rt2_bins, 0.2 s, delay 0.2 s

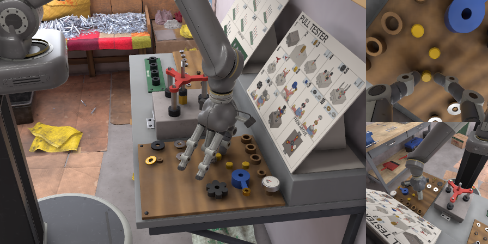R 547 -283 24, 0 0 -100, -82 -58 0, 22, tips 0 -24 176, 30 125 157, 0 22 179, -30 124 157. Camera 220 -1124 716, 22 81 -55, 97 -26 0

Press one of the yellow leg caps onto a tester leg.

0 128 128 128 128 128 128 253 128 128 127 128 126 129 128 127 127 128 127 129
